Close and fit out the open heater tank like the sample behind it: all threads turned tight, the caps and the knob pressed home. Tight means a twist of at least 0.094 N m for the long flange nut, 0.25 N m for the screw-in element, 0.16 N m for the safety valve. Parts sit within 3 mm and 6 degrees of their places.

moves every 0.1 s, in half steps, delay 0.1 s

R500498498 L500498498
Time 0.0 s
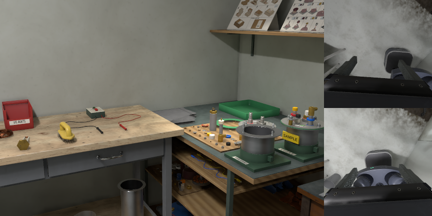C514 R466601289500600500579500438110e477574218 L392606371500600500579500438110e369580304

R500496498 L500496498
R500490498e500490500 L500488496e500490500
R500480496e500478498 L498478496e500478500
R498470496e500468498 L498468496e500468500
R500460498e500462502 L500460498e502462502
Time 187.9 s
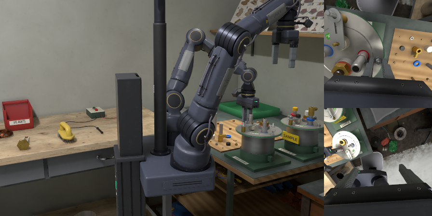C514 R611542580500600500521500402110e554515537 L599622660499600500449500586021e537523685

L498498500500392500500
L498498500500380498500
L498498500500380498500
L498498500500382500500
L498498498500378500500
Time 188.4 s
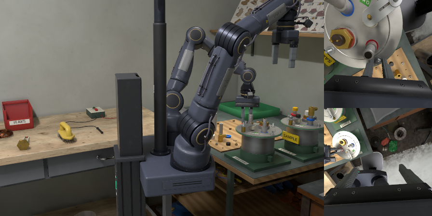C514 R611542580500600500521500402110e554515537 L599622660500600499400500507021e536520681

L498498498500378500500
L498498500500378500500
L498500500500380500500e502492472
L498500500500380500500
L498498500500378500500
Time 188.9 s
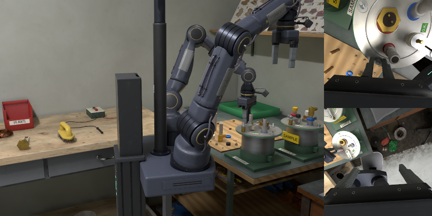C514 R611542580500600500521500402110e554515537 L599622660501600500449500414021e536518675

L498498500500382500500
L498498500500382500500
L498500500500380500500
L498500500498380500500
L498498500498380500500
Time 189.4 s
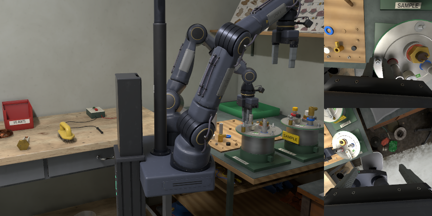C514 R611542580500600500521500402110e554515537 L599622660500600500551500414021e537516668

L498498500500378500500
L498498500502380500500
L498500500500378500500
L498498500500380500500
L498498500500380500500e506498456
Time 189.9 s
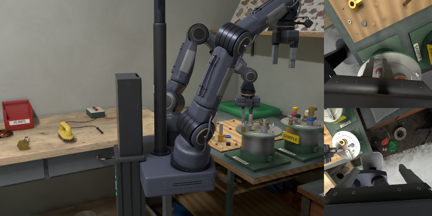C514 R611542580500600500521500402110e554515537 L599622660500600500600500507021e537515661

L498498500500382500500
L498500498500380500500
L498500500500404500500
L498498500502454500500
hold
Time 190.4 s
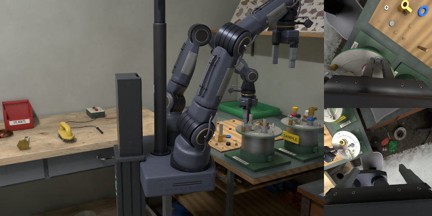C514 R611542580500600500521500402110e554515537 L599622660500600500552500586021e538515650

hold
hold
L498500500500502498479
hold
L496498500500500500500
hold
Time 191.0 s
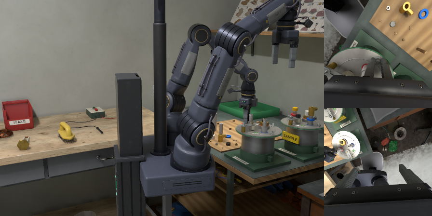C514 R611542580500600500521500402110e554515537 L599622660500600500551500586013e538515649

hold
hold
L498498500500526500500
L498498500500574500500
L498498500500608500500
L498498502500620500500
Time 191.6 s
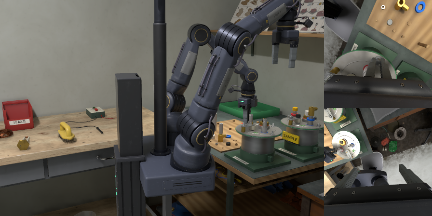C514 R611542580500600500521500402110e554515537 L599622660500600501569500572012e538515652

L498498502500618500500
L498498502500622500500
L500498502500620500500
L500498502500620500500
L500498502500620500500
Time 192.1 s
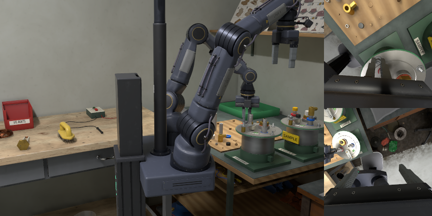C514 R611542580500600500521500402110e554515537 L599622660500600500596500471012e537515662

L500498502500618500500
L500498500500622500500
L500498500500622498500
L502498500500620498500
L502500500500620500500
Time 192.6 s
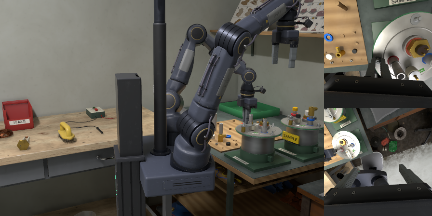C514 R611542580500600500521500402110e554515537 L599622660500600500518500402012e536517670

L502500500500620500500
L502500498500620498500
L500500498500620498500
L500500498498620498500
L500500498498620500500
